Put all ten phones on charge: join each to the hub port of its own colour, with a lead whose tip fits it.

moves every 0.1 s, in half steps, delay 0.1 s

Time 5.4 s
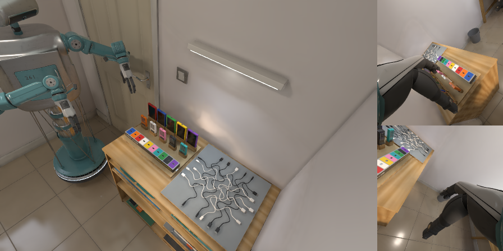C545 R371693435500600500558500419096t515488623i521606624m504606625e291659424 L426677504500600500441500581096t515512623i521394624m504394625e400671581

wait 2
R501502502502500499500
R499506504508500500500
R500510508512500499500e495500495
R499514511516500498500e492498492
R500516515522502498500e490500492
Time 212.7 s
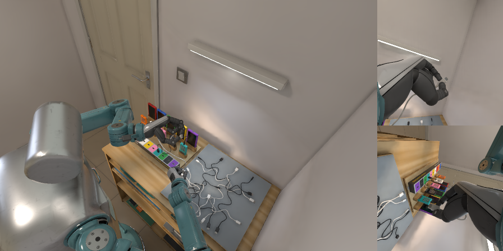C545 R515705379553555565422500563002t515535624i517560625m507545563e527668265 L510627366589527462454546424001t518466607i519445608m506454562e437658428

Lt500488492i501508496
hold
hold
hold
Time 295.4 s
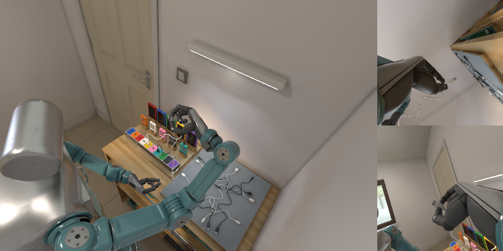C545 R497614373405526516502454589002t518534606i518558608m507544562e508672319 L485725374593504536464500593000t515462624i516444626m506457575e367723410

hold
R500504500 L500502500499502502500t500502500i500498500
R499510502 L503502499497502507500t500508500i499493500
R498518504 L507504499496504514500t500513500i499487500
R498526504 L510504498496506520500t500517500i499483500
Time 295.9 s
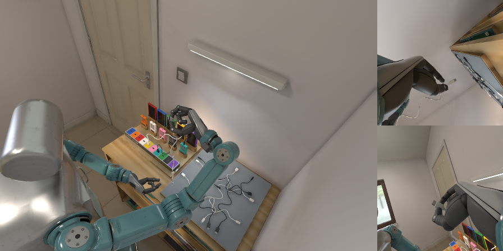C545 R497616373405527516502454589002t518534606i518558608m507544562e508673319 L485726373593508535465500594004t515467624i516440626m506456575e368722411

R500534504 L512506496494506526500t500517500i500483500
R500538504 L514508497491508531500
R500540506 L516510498491508533500t500506500
R500538506 L516510498491508533500
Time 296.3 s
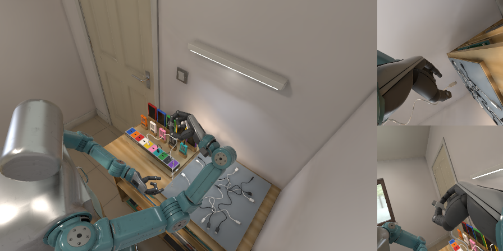C545 R496624375405526516502454589002t518534606i518558608m507544562e506679318 L488729373591530529470498595032t515485625i515421626m506456575e381712425

R498534504 L515510495491508533500
R499532502 L515510495491508533500
R499530502 L517510496491508533500
R500526500 L517508496491510533500
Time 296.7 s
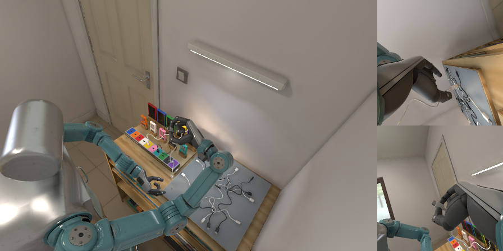C545 R496630375405526516502454589002t518534606i518558608m507544562e505683318 L491731372584550522475498597032t515486625i515421626m506456575e390703431

R500524500 L517508496491510533500
R500524500 L517510496491508533500
R500522500 L515510495492506529500
R500518500 L512506496495506524500
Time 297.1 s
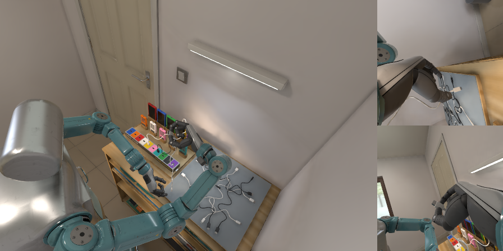C545 R496636375405526516502454589002t518534606i518558608m507544562e503687317 L494734371571569514482499598033t515486625i515421626m506456575e403689435

R500512500 L509504499495504517500
R500508500 L504502500495502511500
R500504500 L503502499498502506500
hold
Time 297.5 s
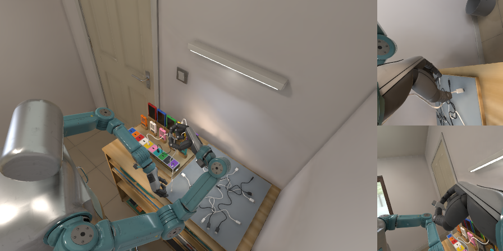C545 R496638375405526516502454589002t518534606i518558608m507544562e503689316 L495735370563577510484500599033t515486625i515421626m506456575e410681434

hold
hold
hold
L499504502500502496500t500493500i500506500
L500510504501504492500i500511500
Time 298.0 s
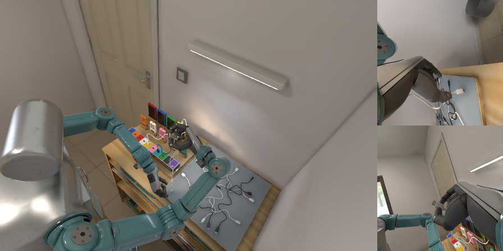C545 R496638375405526516502454589002t518534606i518558608m507544562e503689316 L495735370563577509485500599032t515486625i515421626m506456575e410680434

L499516508501510483500t500494500i500507500
L500522511501514477500t500495500i500506500
L502528512501516472500t500496500
L502530512500518470500t500496500
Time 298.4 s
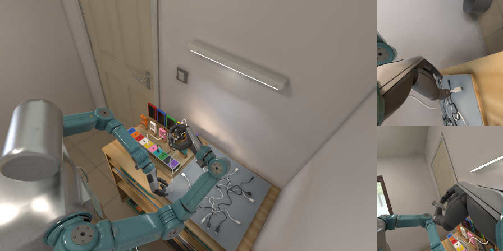C545 R496638375405526516502454589002t518534606i518558608m507544562e503689316 L496739372573568504493501600020t515478625i516430626m506457575e408682435

L503532514500518468500t500492498i500509498m500500499
L506530522502516468500t500498500i500501500
L508526518501516470500
L506524511502514475500e505524487
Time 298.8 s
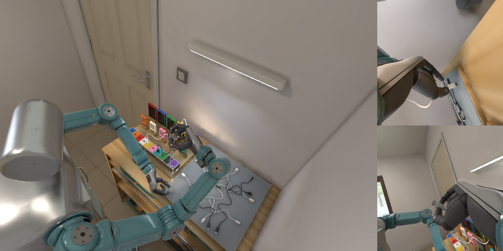C545 R496638375405526516502454589002t518534606i518558608m507544562e503689316 L497745375587549495506500600012t515473624i516435625m506457574e414672434

L510520506501510483500m500500501e501530487
L516514502500508489500i499499500e506522485
L516506498e508512486
L512502498e506508492
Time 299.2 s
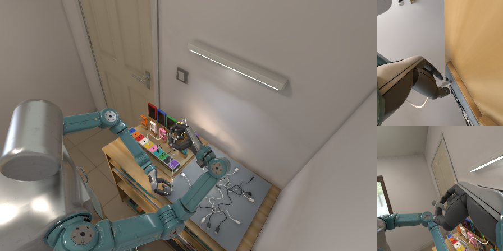C545 R496638375405526516502454589002t518534606i518558608m507544562e503689316 L501748376591539488514499599015t515474625i515432626m506457575e416677430

L507500499
hold
hold
L500500500
